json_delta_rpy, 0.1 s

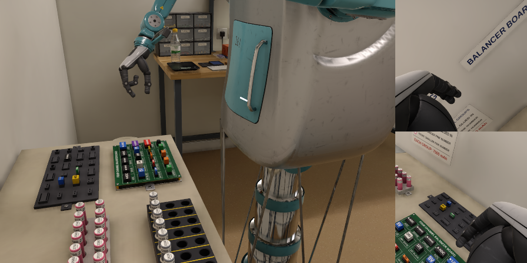R 323 -322 201, -18 33 -93, 96 28 -8, 17, tips 15 24 124, 15 70 125, 6 43 74. L 517 -36 506, 0 0 -100, -100 0 0, 96, tips 15 12 123, 21 -106 124, 4 -106 125. Base. Camera 397 654 476, -23 -89 -39, -97 25 0

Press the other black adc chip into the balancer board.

{"right": {"position": {"x": -0.9, "y": -1.0, "z": 1.5}, "rotation": {"roll": -0.1, "pitch": 0.8, "yaw": -1.5}, "grip": 0.19}}
